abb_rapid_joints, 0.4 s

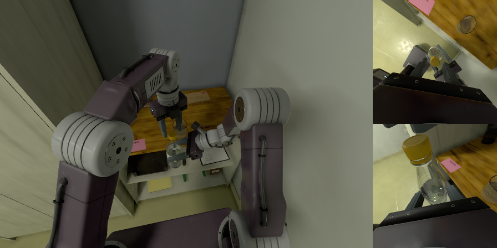R joints 8 34 125 82 54 26, 425 -30 915, 22 78 -58, 96 -27 0, 60. L joints -32 29 63 0 87 -126, 423 -37 1063, 1 -1 -100, 38 -93 1, 49. Torso joints 604. Camera 21 -16 1517, 68 -13 -73, -19 -98 0
T_ROB_R: MoveAbsJ [8.5,33.7,125.0,81.9,54.4,26.0], vmax, fine, tool0;
T_ROB_R: g_MoveTo 60.3;
T_ROB_L: MoveAbsJ [-31.8,29.4,63.4,0.1,86.7,-126.1], vmax, fine, tool0;
T_ROB_L: g_MoveTo 48.8;
Set_torso [604.2];

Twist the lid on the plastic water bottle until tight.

T_ROB_R: MoveAbsJ [6.6,36.7,117.8,80.5,54.3,31.4], vmax, fine, tool0;
T_ROB_R: g_MoveTo 50.9;
T_ROB_L: MoveAbsJ [-22.8,14.9,80.7,2.6,70.2,-135.6], vmax, fine, tool0;
